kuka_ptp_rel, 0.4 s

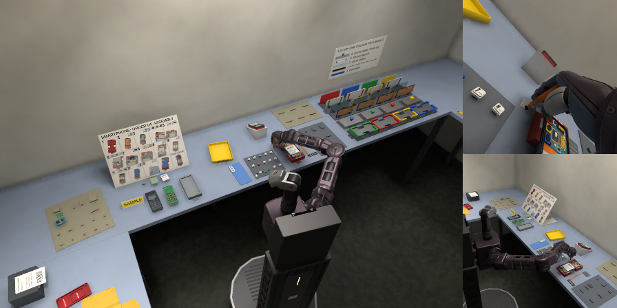R joints 114 45 -118 91 70 -41 48, 630 -182 861, 21 -1 -98, 96 21 20, 0, tips 12 33 104, 21 47 106, 4 45 105, -9 36 47, -18 35 43. Torso joints 461. Base. Camera -716 481 2276, 67 -20 -72, -27 -96 1

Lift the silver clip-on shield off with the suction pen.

PTP_REL {A1 -7.41, A2 7.78, A3 5.69, A4 11.46, A5 -33.39, A6 1.80, A7 23.04}
GRIP(0.0)
SET_thumb({thumb_x 1.6, thumb_y 3.8, thumb_z -1.3})
SET_index({index_x -0.1, index_y -2.4, index_z -0.7})
SET_middle({middle_x -0.2, middle_y -1.1, middle_z 0.0})
